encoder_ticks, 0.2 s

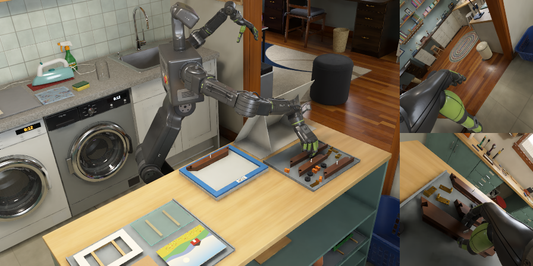R joints 81 66 -103 91 47 -76 107, 491 -492 34, 0 0 -100, 36 -93 0, 28, tips 15 24 124, 24 67 125, 6 67 125, -10 40 66, -21 39 60. L joints 73 56 -34 101 65 -102 29, 508 338 330, 0 0 -100, -100 0 0, 96, tips 15 12 123, 21 -106 124, 4 -106 125, -13 -107 122, -28 -104 102. Torso joints 467. Base. Camera -333 -1862 1061, 19 84 -50, 96 -26 -6
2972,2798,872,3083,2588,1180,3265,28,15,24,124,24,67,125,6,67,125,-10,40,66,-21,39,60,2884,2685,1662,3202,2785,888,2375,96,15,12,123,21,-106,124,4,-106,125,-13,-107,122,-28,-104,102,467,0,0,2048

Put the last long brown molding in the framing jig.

2972,2798,872,3083,2588,1180,3265,11,17,42,119,23,60,123,6,61,122,-10,40,63,-21,39,57,2884,2685,1662,3202,2785,888,2375,96,15,12,123,21,-106,124,4,-106,125,-13,-107,122,-28,-104,102,467,0,0,2048
